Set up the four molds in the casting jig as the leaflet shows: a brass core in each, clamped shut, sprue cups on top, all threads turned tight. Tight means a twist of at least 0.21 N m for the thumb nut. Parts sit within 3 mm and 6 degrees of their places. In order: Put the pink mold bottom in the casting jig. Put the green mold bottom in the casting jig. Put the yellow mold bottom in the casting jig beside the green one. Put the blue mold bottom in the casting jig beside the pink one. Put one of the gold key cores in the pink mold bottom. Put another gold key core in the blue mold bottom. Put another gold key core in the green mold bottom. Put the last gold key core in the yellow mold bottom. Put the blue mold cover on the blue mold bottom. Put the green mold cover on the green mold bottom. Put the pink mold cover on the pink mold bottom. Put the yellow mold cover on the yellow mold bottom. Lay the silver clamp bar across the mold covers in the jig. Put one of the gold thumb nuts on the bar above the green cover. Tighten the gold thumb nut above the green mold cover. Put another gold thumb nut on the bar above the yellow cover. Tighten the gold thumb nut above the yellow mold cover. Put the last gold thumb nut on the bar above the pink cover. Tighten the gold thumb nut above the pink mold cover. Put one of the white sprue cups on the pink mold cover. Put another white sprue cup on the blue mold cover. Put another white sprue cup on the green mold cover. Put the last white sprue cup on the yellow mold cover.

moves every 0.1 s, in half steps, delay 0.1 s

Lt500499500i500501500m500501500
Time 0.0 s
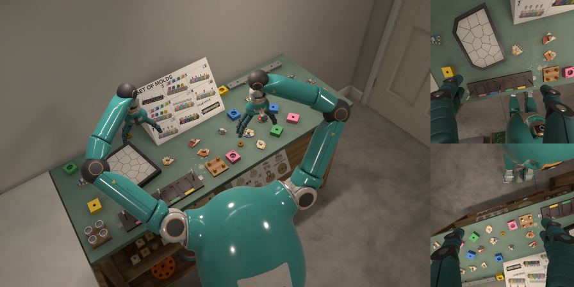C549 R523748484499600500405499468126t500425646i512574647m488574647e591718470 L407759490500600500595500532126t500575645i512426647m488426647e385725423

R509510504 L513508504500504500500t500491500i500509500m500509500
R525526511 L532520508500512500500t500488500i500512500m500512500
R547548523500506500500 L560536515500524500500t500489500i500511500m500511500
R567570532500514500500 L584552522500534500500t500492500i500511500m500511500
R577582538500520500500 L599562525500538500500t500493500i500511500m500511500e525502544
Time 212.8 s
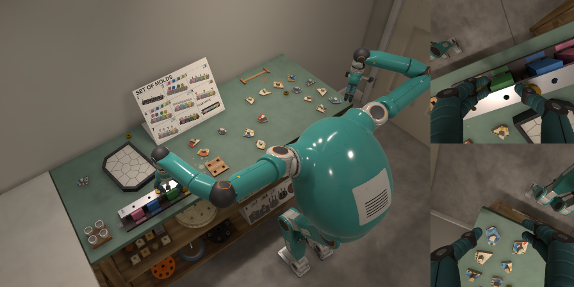C549 R649806587500600500455500411067t500457645i512542647m488542647e717761560 L429810454500600500401500484043t500530645i512469646m488470646e489748409

L455500489
L454500513t500505501
L462500534t500506501
L485500550
L512500553500500500500e488510511
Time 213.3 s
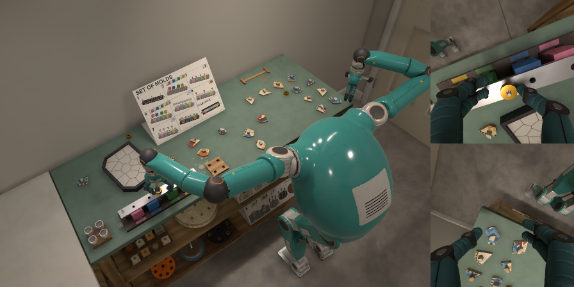C549 R649806587500600500455500411067t500457645i512542647m488542647e717761560 L420810458500600500401500483048t500535646i512469646m488470646e482749416

L533498534
L546500515t500498500
L546502487500498500500t500497500
L536500466t500496500
L514500448t500496500
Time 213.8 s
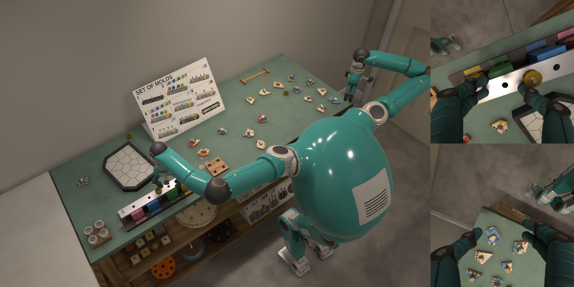C549 R649806588500600500455500411067t500457645i512542647m488542647e717761560 L430810462500600501401500484048t500534646i512469646m488470646e487749412

L492500438
L466500460500496500500t500501500
L453502487t500501500
L456502513
L457500531t500507501
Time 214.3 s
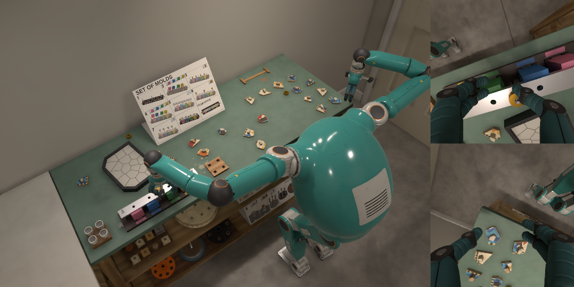C549 R649806587500600500455500411067t500457645i512542647m488542647e717761560 L423810452501600499402501480036t500522644i512469646m488470646e486749413

L459500531t500512502
L460500526t500517503
Lt500512501
L496500499t500502500
Lt500497500
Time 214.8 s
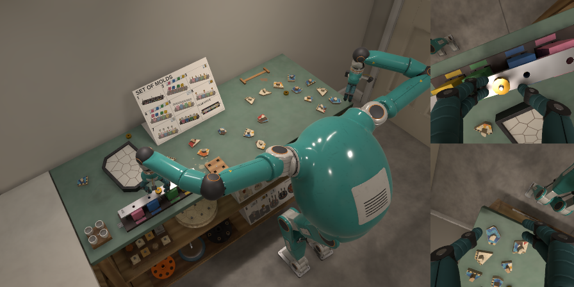C549 R649806587500600500455500411067t500457645i512542647m488542647e717761560 L417810457500600500402500481050t500536646i512469646m488470646e481750418

hold
Lt500496500i500503501m500503501
Lt500495500i500504501m500504501
Lt500494499i500504500m500504500
Lt500494500i500505500m500505500
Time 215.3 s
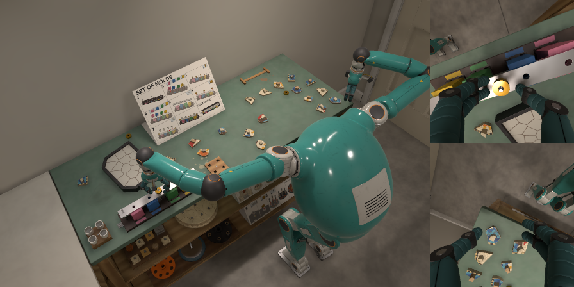C549 R649806587500600500455500411067t500457645i512542647m488542647e717761560 L417810456500600500402500481040t500529646i512472647m488473647e481750418

Lt500495500i500506500m500506500
Lt500495500i500505500
Lt500495500i500505500m500505500
Lt500495500i500506500m500506500
Lt500495500m500506500
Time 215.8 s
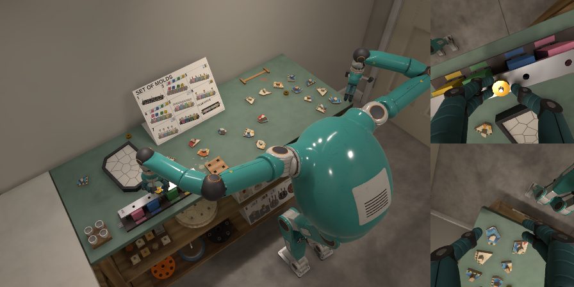C549 R649806587500600500455500411067t500457645i512542647m488542647e717761560 L417810456500600500402500481025t500522645i512479647m488480647e481750418

Lt500495500i500506500m500506500
Lt500495498i500504498m500504498
Lt500486494i500511495m500511495
Lt500477489i500518492m500518492
Lt500476488i500520492m500519492
Lm500519492
hold
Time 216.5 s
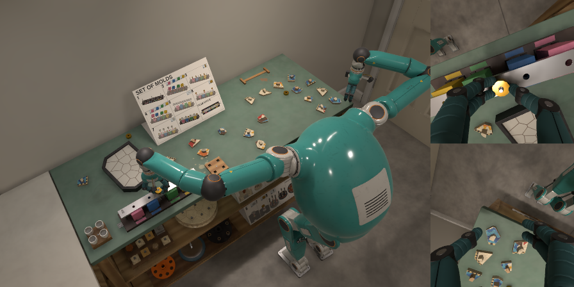C549 R649806587500600500455500411067t500457645i512542647m488542647e717761560 L417810456500600500402500482019t500518645i512482646m488483646e481750418

Lt500477489
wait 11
L500498500500514500500
L500496500500530500500e500508498
L500496500500538500500
L500498500500538500500
L502498500500538502500
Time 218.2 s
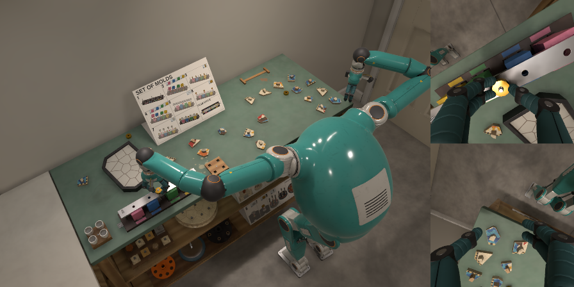C549 R649806587500600500455500411067t500457645i512542647m488542647e717761560 L417810456500600500400500504018t500518644i512482646m488483646e481751418

L502498498500538502500
L500498498500530500500
L500498498500518500500
L499498496500514500500
L499498496500514500500
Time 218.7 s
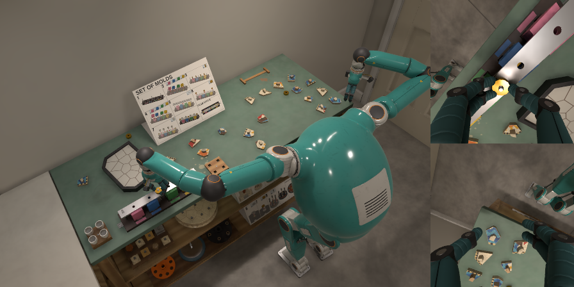C549 R649806587500600500455500411067t500457645i512542647m488542647e717761560 L417810457500600500404500529018t500518644i512481646m488485646e481751418

L499498496498514500500
L499498496498516500500
L500500498502496500500i500521492m500516494
hold
hold
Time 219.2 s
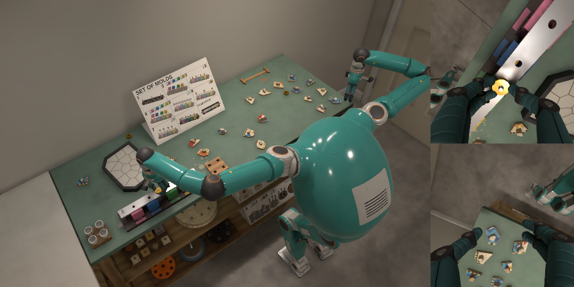C549 R649806587500600500455500411067t500457645i512542647m488542647e717761560 L417810457500600501405500532018t500518644i512481646m488485646e481751418

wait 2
Lt500487495i500512496m500509497
Lt500499500i500501500m500501500
Lt500501500i500499500m500499500
Lt500502500i500498500m500497500
Lt500503500i500497500m500496500
Lt500507500i500494500m500491500
Lt500508500i500493500m500490500
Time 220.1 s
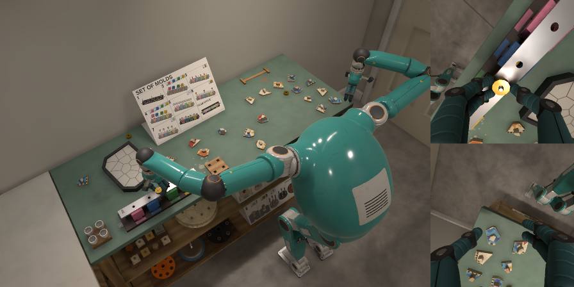C549 R649806587500600500455500411067t500457645i512542647m488542647e717761560 L417810457500600501405500532027t500523645i512477647m488479647e481751418

Lt500505501i500496500m500491500
L500500502m500497500
hold
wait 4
L500502500
hold
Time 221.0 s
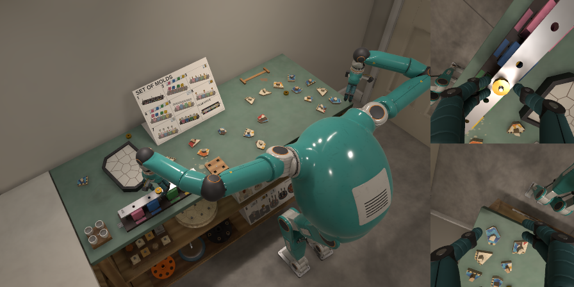C549 R649806587500600500455500411067t500457645i512542647m488542647e717761560 L417810457500600501405500532038t500528646i512473647m488472647e481751418

hold
hold
L500478500
L503458505
L520458520498502500500
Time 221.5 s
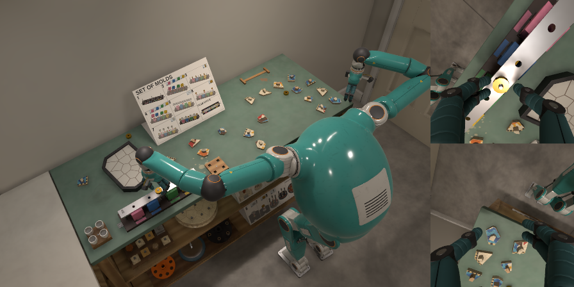C549 R649806587500600500455500411067t500457645i512542647m488542647e717761560 L417806457500600501405500532038t500528646i512473647m488473647e481750418

L539468541498504500500
L558482564500506500500
L571494582500508500500e498504500
L579502588500510500500
L581506590500510498500
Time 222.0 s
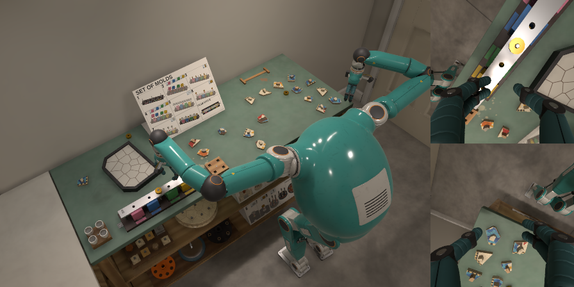C549 R649806587500600500455500411067t500457645i512542647m488542647e717761560 L433802475499600500408499539038t500528646i512473647m488473647e481750418

L583506590500508498500
L581506590500508498500
L579506590502508498500
L581506590502510500500
L581506588500510500500
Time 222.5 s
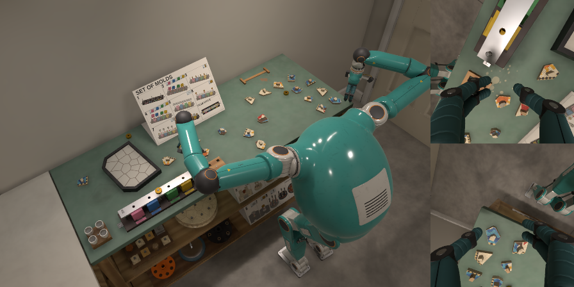C549 R649806587500600500455500411067t500457645i512542647m488542647e717761560 L456803501499600500411499546038t500528646i512473647m488473647e475751428

L579506588500508498500
L579506590500508498500
L581504590500508500500e471510591
L581504590502508500500e479506598
L581504590502510500500e486504603
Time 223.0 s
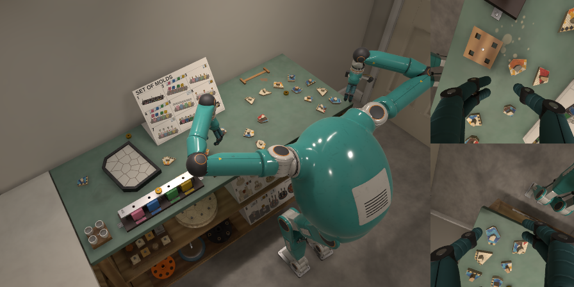C549 R649806587500600500455500411067t500457645i512542647m488542647e717761560 L479805525499600500415500553038t500528646i512473647m488473647e466755452

L576506587500510500500
L574506583500508500500
L560504566
L539502543
L518502521
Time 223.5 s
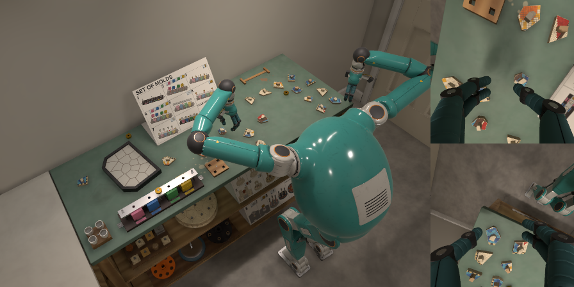C549 R649806587500600500455500411067t500457645i512542647m488542647e717761560 L497806545499600499418500558038t500528646i512473647m488473647e466757477

hold
hold
hold
hold
B500496500
L500500500 B500490501
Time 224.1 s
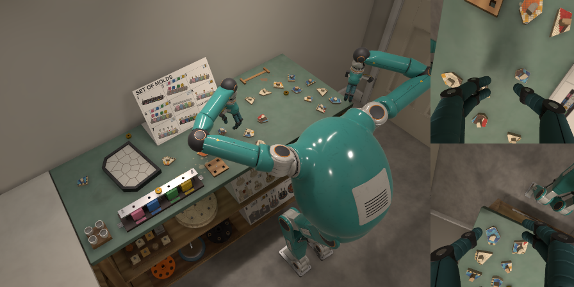C549 R649806587500600500455500411067t500457645i512542647m488542647e718761560 L497806545500600500418500558038t500528646i512473647m488473647e467757478

B499483502
B499477502
B499473502
B498469503
B498467503
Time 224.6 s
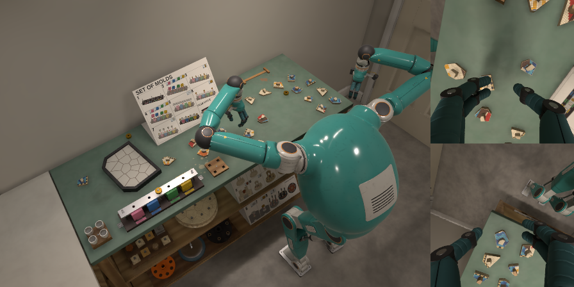C549 R658806593500600500456500410067t500457645i512542647m488542647e728761567 L507806550500600500418500557038t500528646i512473647m488473647e478757484

B499468503
B499469503
B499472503
B499475503
B499481502
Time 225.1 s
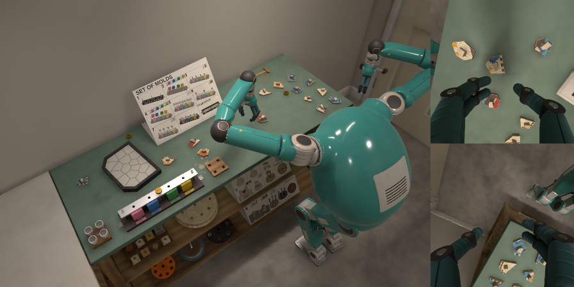C549 R672806603500600500457500410067t500457645i512542647m488542647e741761577 L521806558499600500417500556038t500528646i512473647m488473647e492757490

B499487501
hold
hold
hold
hold
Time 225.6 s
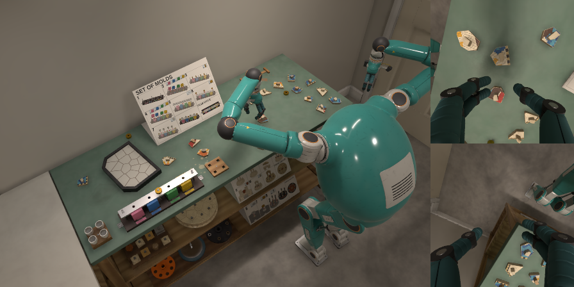C549 R675806605500600500457500410067t500457645i512542647m488542647e744761579 L525806560500600500417500556038t500528646i512473647m488473647e495757492

hold
L516504519t500501500i500499500
L534508540500502500500m500499500
L554514565500504500500
L569516582500506500500
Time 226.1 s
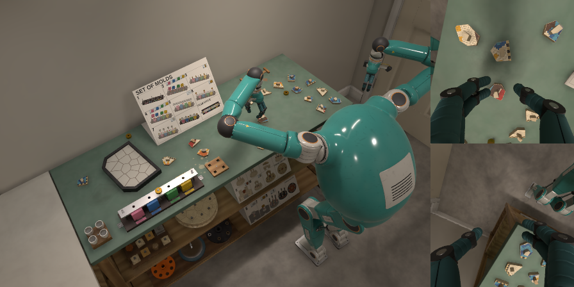C549 R675806605500600500457500410067t500457645i512542647m488542647e744761579 L530807566500600500418500557039t500528646i512472647m488472647e497758502

L579518592500506500500
L582518594502504500500
L580520594502504500500e563508602
L580520594502506500500e572504596
L582520596502506500500
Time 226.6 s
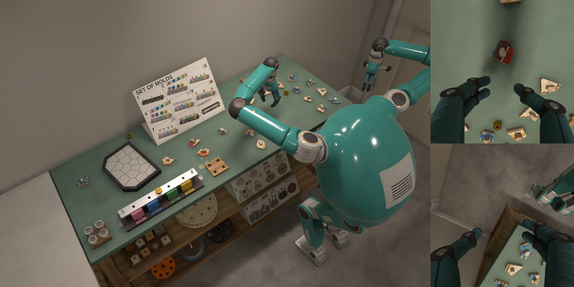C549 R675806605500600500457500410067t500457645i512542647m488542647e744761579 L552813591500600499421501561039t500529646i512472647m488472647e514761532

L580518594502506500500
L577518593502506502500
L574518587502506502500
L561514570502504500500
L540510547502502500500
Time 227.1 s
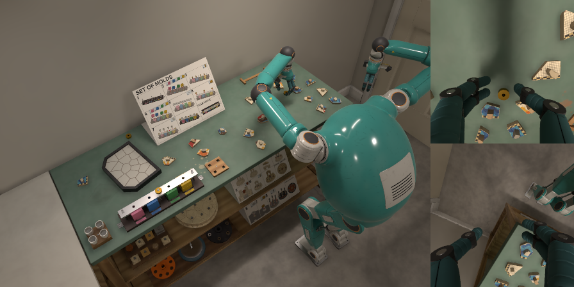C549 R675806605500600500457500410067t500457645i512542647m488542647e744761579 L574818616500600499424501565039t500529646i512472647m488472647e540764551

L519504525
hold
hold
L498500500
hold
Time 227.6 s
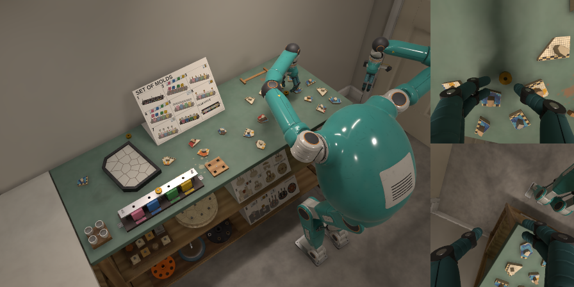C549 R675806605500600500457500410067t500457645i512542647m488542647e744761579 L577819620500600500425500566039t500529646i512472647m488472647e545764553

L500502500
L498510500
L495522503
L493534505
L495538505
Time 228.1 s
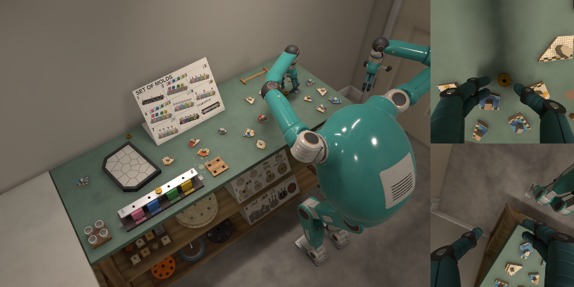C549 R675806605500600500457500410067t500457645i512542647m488542647e744761579 L576823621500600500424500566039t500529646i512472647m488472647e545767554

L496534503
L498526500
L500514500
hold
hold
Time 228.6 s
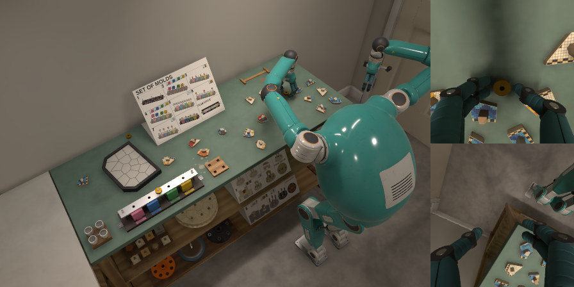C549 R675806605500600500457500410067t500457645i512542647m488542647e744761579 L576829621500600500425500566039t500529646i512472647m488472647e544770554

hold
Lt500491500i500509500m500509500
Lt500487500i500513500m500512500
Lt500487500i500513500m500512500
Lt500497500m500511500
Lt500496498i500503498m500502499
Lt500490495i500506496m500504497
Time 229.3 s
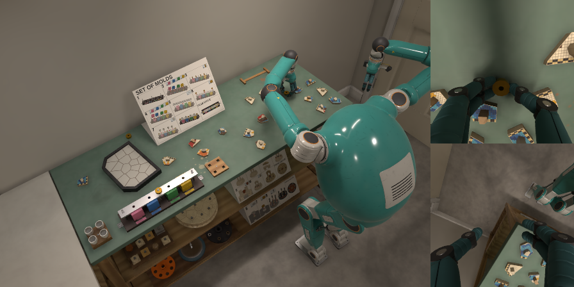C549 R675806605500600500457500410067t500457645i512542647m488542647e744761579 L576829621500600500425500566021t500520647i512482648m488482648e544770554

Lt500487494i500506496m500504496
Lt500489495m500505497
Lt500489497i500510498m500508498
Lt500490497i500511497
hold
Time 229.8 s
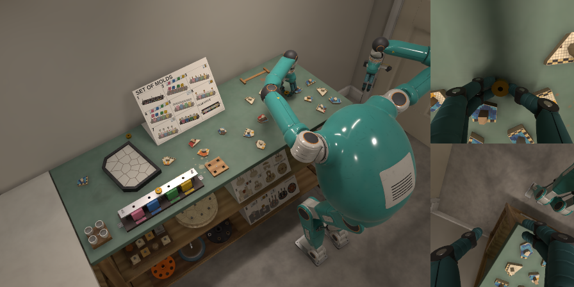C549 R675806605500600500457500410067t500457645i512542647m488542647e744761579 L576829621500600500424500566020t500518645i512481647m488481646e544770554

hold
L500476500
L498452498
L487440484
L473442467
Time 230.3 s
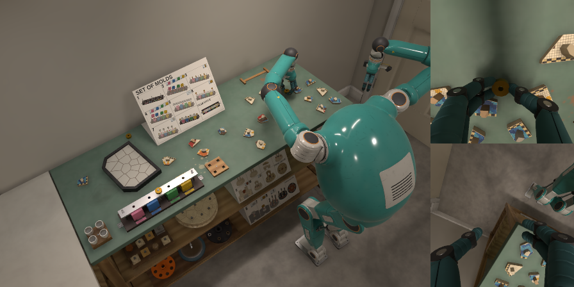C549 R675806605500600500457500410067t500457645i512542647m488542647e744761579 L575822621500600500425500566020t500518645i512481647m488481646e543766553

L448458443
L429474420
L421484410t500489496m500509497
L421490408t500487495i500512496m500510497
L419492408t500486494m500511496
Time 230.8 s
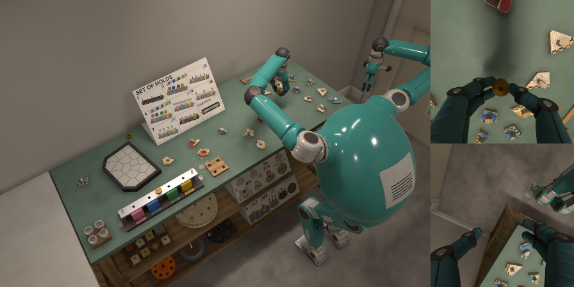C549 R675806605500600500457500410067t500457645i512542647m488542647e744761579 L558813602500600501425499566019t500518645i512481647m488481646e517761535

L419492408t500485494i500513495
L419490408m500511496
L421492408
L421490408
L419490408e459488388
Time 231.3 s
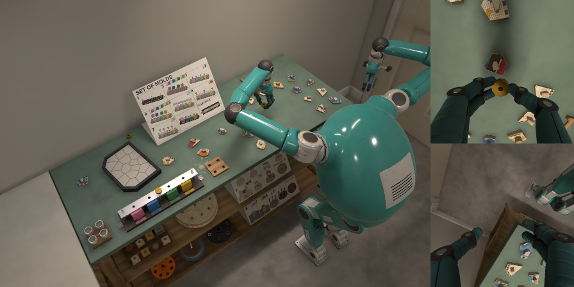C549 R675806605500600500457500410067t500457645i512542647m488542647e744761579 L536811576500600501425499566019t500518645i512481646m488482646e499760508

L419490408e469486384
L421490408e479488386
L421490410e490486386
L421492410
L419490408
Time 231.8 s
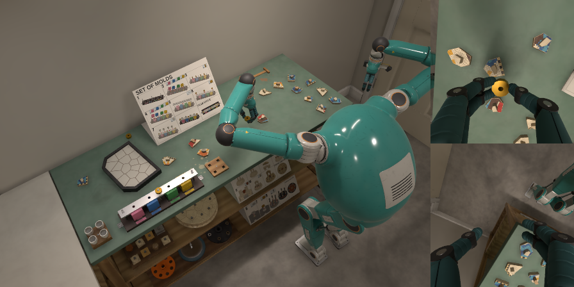C549 R675806605500600500457500410067t500457645i512542647m488542647e744762579 L513808551500600500425500566019t500518645i512482646m488482646e494757475

L421490410
L421490410
L419490410
L419490408500500500500
L419490408
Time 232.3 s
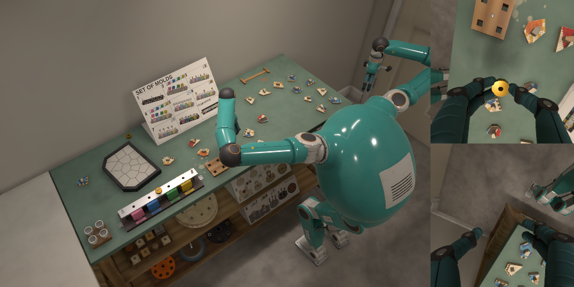C549 R675806605500600500457500410067t500457645i512542647m488542647e744762579 L490805526500600500425500566019t500518645i512482646m488482646e501753449

L421490410
L421490410
L421490410
L421490410
L423492411
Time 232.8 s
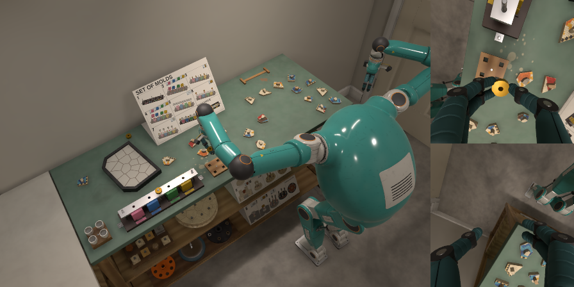C549 R675806605500600500457500410067t500457645i512542647m488542647e744762579 L468803500500600501424500566019t500518645i512482646m488482646e509750436

L429494420e507502486
L448504441
L469512465
L487508484
L497502496
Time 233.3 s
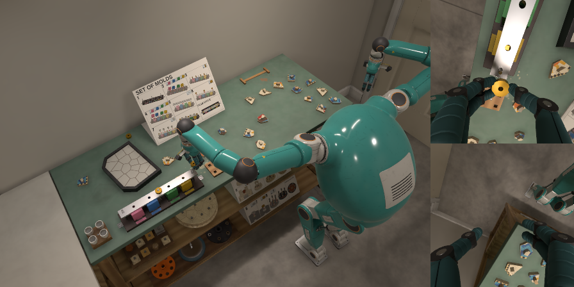C549 R675806605500600500457500410067t500457645i512542647m488542647e744761579 L454803484500600500425500566019t500518645i512482646m488482646e510750434

L500500500
hold
L500500500
L497502496
L495502493
L495502493498500498500
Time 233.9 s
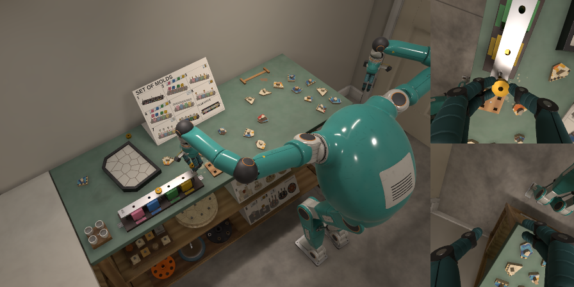C549 R675806605500600500457500410067t500457645i512542647m488542647e744761579 L453804483500600500425500566019t500518645i512482646m488482646e510750434

L496504493
L495504493
L495504493
L497506496
L500508498
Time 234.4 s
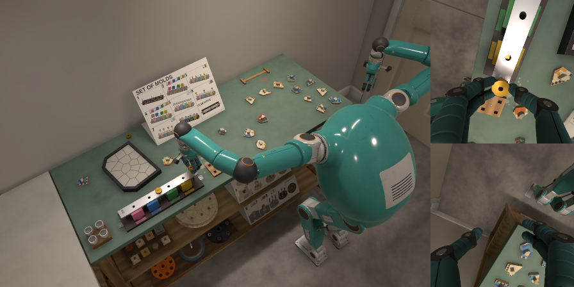C549 R675806605500600500457500410067t500457645i512542647m488542647e744761579 L452805481501600499425501566019t500518645i512482646m488482646e509750434

L500510500
L500512500
L500512500
L500510500
L500510500
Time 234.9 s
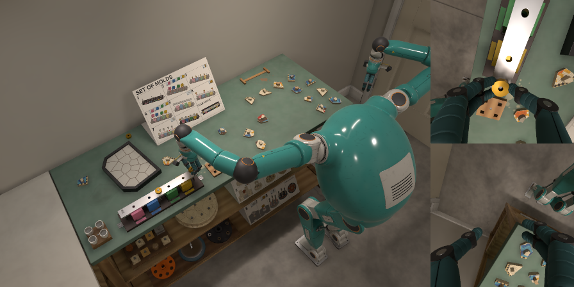C549 R675806605500600500457500410067t500457645i512542647m488542647e744761579 L452808481501600499425501566019t500518645i512481646m488482646e510750434

L500510500
L500510500
L500510500
hold
L498500500
hold
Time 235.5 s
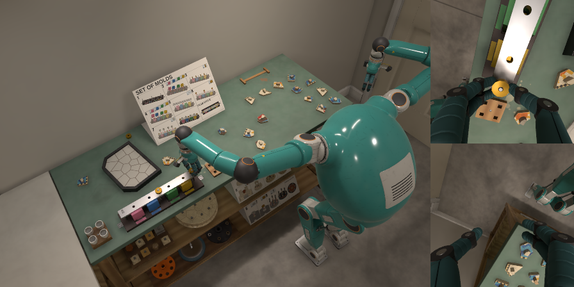C549 R675806605500600500457500410067t500457645i512542647m488542647e744761579 L452810481500600499425501566019t500518645i512482646m488482646e510750434

hold
hold
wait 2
L498502500498530500500
L500502502498562500500
L500502500500586500500
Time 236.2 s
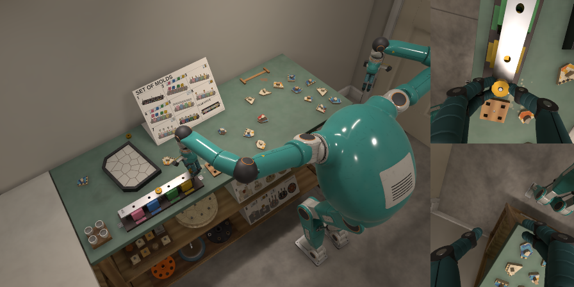C549 R675806605500600500457500410067t500457645i512542647m488542647e744761579 L452810481500600498441502581019t500517645i512481646m488482646e510750434

L500502500502600500500
L502502500500608502500
L502502500500610502500e503504493
L500502498500608500500
L500502498500610500500
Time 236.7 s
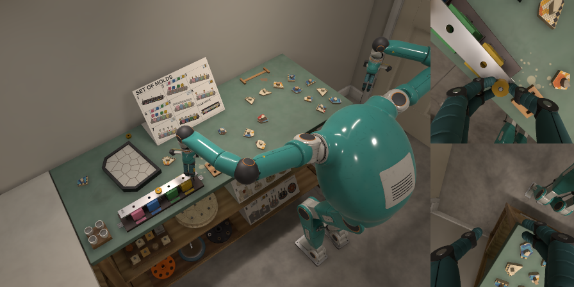C549 R675806605500600500457500410067t500457645i512542647m488542647e744761579 L452810481499600499537501593019t500518645i512482646m488482646e510750433

L500502498500606500500
L500502498500600500500
L500502498500590502500e501506494
L498502498500574502500
L498502498500542500500
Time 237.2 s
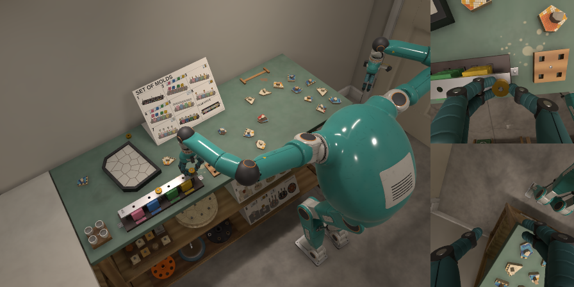C549 R675806605500600500457500410067t500457645i512542647m488542647e744761579 L453810480498600500595502530019t500518645i512482646m488482646e511750432

hold
hold
hold
L500500500500500500500
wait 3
Lt500491497i500508498m500507498
Lt500499500i500501500m500501500
Lt500501500i500499500m500499500
Lt500502500i500498500m500497500
